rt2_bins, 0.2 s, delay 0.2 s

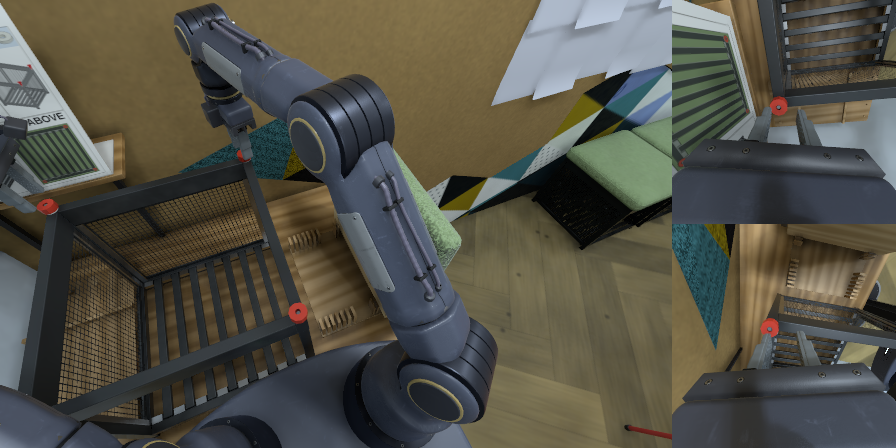R 590 -36 439, 0 0 -100, -97 -25 0, 36. L 604 361 438, 5 0 -100, -98 21 -5, 36. Base. Camera 42 -26 881, 53 -22 -82, -38 -92 0

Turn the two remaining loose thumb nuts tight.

0 92 125 128 128 127 155 173 118 127 130 127 129 157 173 128 128 128
